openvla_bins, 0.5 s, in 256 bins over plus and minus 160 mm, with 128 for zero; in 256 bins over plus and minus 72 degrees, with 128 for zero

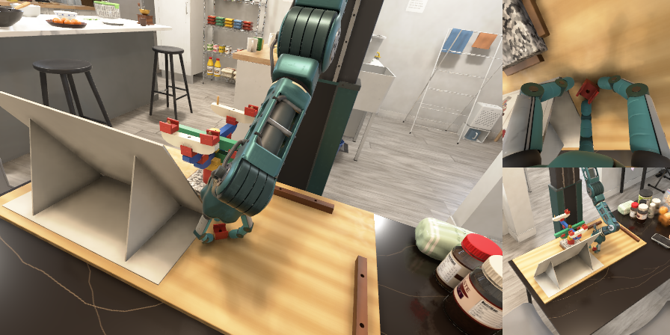R -69 135 547, -18 69 70, 26 72 -64, 43, tips 0 -31 152, 26 15 152, -26 15 152. Base. Camera 444, 12 -84 -54

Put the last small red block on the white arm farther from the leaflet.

128 128 128 128 128 128 56 128 134 128 123 124 128 134 125 128 128 128 128
